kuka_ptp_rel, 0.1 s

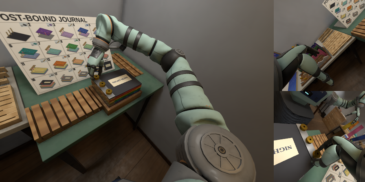R joints 100 69 -67 79 -83 111 64, 560 -216 117, 0 1 -100, -44 90 1, 17, tips 13 19 104, 12 60 106, 6 37 54. L joints 91 105 -30 134 132 -106 93, 431 270 233, 0 0 -100, -100 0 0, 81, tips 13 10 103, 18 -89 104, 3 -90 105. Torso joints 110. Base. Head -44 32. Camera 225 -63 411, 41 -59 -69, -66 -72 22

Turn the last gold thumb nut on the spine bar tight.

R: PTP_REL {A1 4.38, A2 -3.50, A3 -6.65, A4 -4.22, A5 -4.65, A6 9.46, A7 -18.22}
R: GRIP(17.5)
R: SET_middle({middle_x 0.0, middle_y 0.0, middle_z 1.6})
